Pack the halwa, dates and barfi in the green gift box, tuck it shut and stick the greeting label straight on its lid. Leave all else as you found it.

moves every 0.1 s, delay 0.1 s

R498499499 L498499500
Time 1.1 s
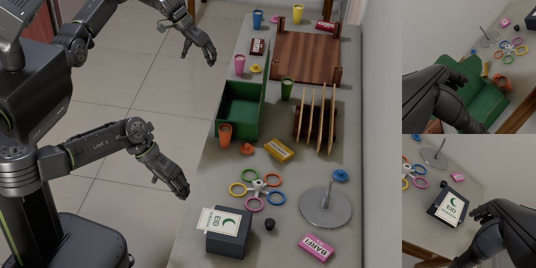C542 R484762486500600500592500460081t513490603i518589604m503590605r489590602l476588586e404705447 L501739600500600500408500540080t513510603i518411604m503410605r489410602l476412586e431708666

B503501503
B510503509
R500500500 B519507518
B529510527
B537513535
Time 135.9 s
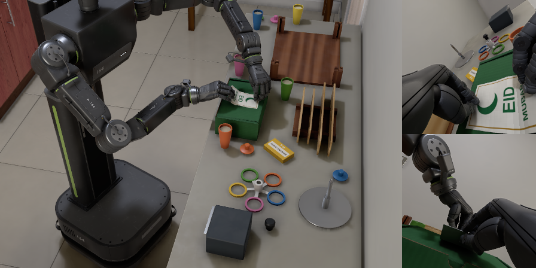C542 R531786616587546516549416477000t512536604i518544606m503545605r490545601l477541591e434781555 L553789612504596474466526590000t508464600i518461604m503458605r489458602l477456592e514736711

L498503499501501500500
hold
Lt499500500
L498502500m500501500
hold
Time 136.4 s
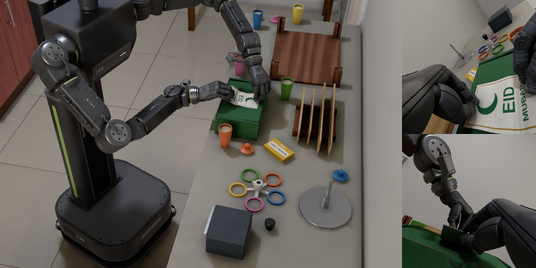C542 R531786616587546516549416477000t512536604i518544606m503545605r490545601l477541591e434781555 L553789612505596474467526591000t508464601i518461604m503458605r489458602l477456592e514736710

Rt501506498i499494498m501497499 Lt499500499
Rt500502499i500498499m500499499
Rt500499500i500501500m500501500
Rt500499500r500502500l500502500
Rt500498500i500502500m500502500r500503500l500503500
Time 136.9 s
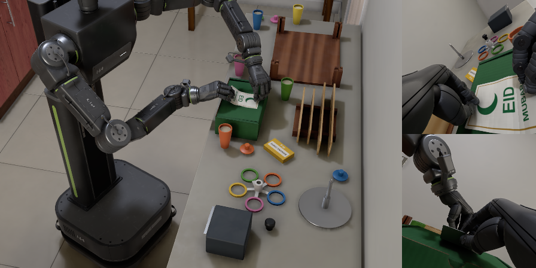C542 R531786616587546516549416477000t512534604i518545606m503546605r490545601l477541591e434781555 L553789612505597474467526591000t508465600i518461604m503458605r489458602l477456592e514736710

Rt500497500i500503500m500503500r500504500l500503500
Rt500494500i500507500m500506500r500506500l500506500 Lm500500501
Rt500492500i500507500r500505501l499507500
Rt500492500l500509500
Rt501493500i499502500
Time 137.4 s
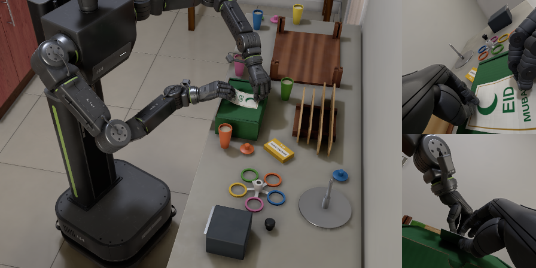C542 R531786616587546516549416477012t512528604i518552606m503552605r490552602l477549591e434781555 L553789612505596474467526591000t508465600i518461604m503458605r489458602l477456592e514736710

hold
Li499500500
Rt501499501l500501500
Rt501500501
Rt502501501r499500500
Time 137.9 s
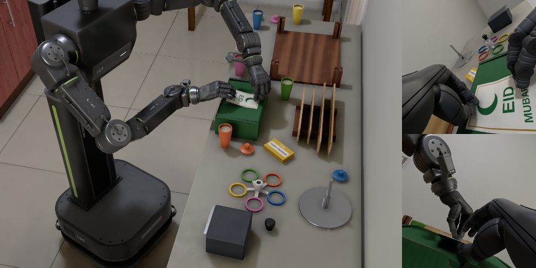C542 R531786616587546516549416477018t512522604i517553605m503553605r490553602l477555591e434781555 L553789612505597474467526591000t507465600i517461604m503458605r489458602l477456592e514736710

Rt502502500
Rt502502500
Rt502502500
Rt501502500
hold
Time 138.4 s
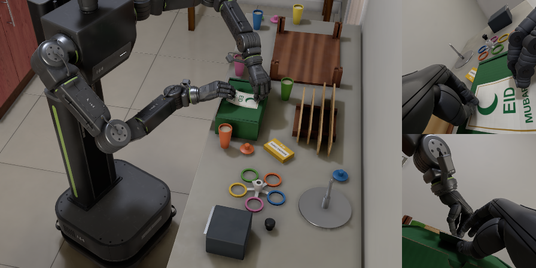C542 R531786616587546516549416477015t513525605i517553606m503553605r489553602l477555591e434781555 L553789612505596474467526591000t507465600i517461604m503458605r489458602l477456592e514736710

R500500500
Rt499500500
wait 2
R496499501499501500500
R494499501497502501500
R490499502494504502500e502499500
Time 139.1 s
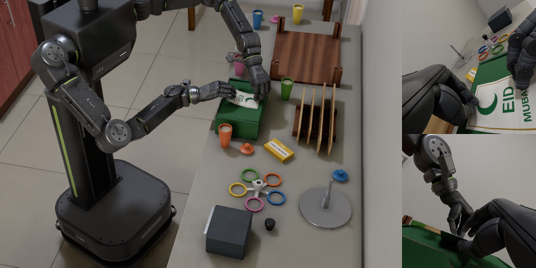C542 R531786616587546516549416477014t513526605i517553606m503553605r489553602l477555591e434781555 L553789612505596474467526591000t507465600i517461604m503458605r489458602l477456592e514736710

R486499502492506502500t500498500i500502500m500503500r500503500l500502500
R480497498490507503500t500496500i500504500m500504500r500504500l500504500
R475497493490507503500
R473500489490506503500
R475504487491505502500
